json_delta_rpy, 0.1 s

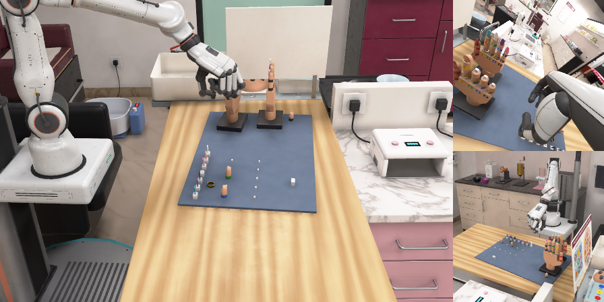R 571 134 171, 1 0 -100, 98 -17 1, 16, tips 24 41 155, 25 93 157, 9 62 105, -14 57 93, -31 55 84. Base. Camera 714 -1308 823, -8 86 -50, 100 8 -2

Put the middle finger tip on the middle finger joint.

{"arm": {"position": {"x": -0.6, "y": -1.5, "z": -3.6}}}
